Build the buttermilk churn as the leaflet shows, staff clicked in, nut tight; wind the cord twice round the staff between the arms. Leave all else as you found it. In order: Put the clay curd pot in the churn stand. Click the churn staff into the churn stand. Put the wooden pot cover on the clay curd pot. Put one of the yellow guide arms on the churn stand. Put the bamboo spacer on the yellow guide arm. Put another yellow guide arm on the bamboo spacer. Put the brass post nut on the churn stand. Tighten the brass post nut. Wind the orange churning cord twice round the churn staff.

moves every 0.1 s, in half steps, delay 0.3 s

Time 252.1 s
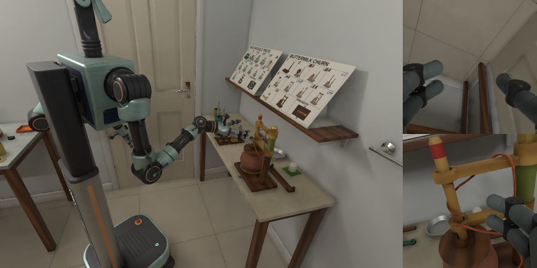C529 R553617473598517513511512401095t500411638i512523646m488523647e444631411 L384676532529593523436501577054t500536646i512465646m488465647e306607471

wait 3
R510504501503502501500
R524508505503504501500
R543514510505506502500
R556518514507508501500
R561516514505508502500
R559510510505506502500
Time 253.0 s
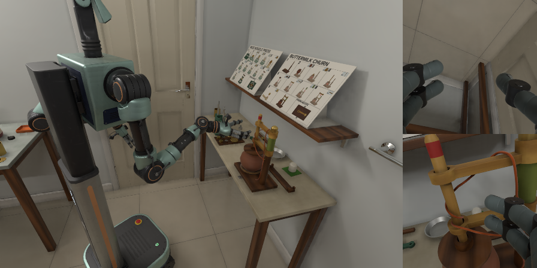C529 R558619475598517511509514401096t500410637i512523646m488523647e448631413 L384676532529593523436501577054t500536646i512465646m488465647e306607471

R554504506
R550500504
R545498502
R542498501
R540498502
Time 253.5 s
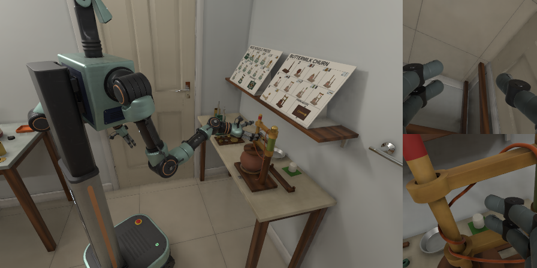C529 R573622477598517507504518402096t500410637i512523646m488523647e461628418 L384676532529593523436501577054t500536646i512465646m488465647e306607471

R538498502
R528498500
R518498499
hold
R500498500
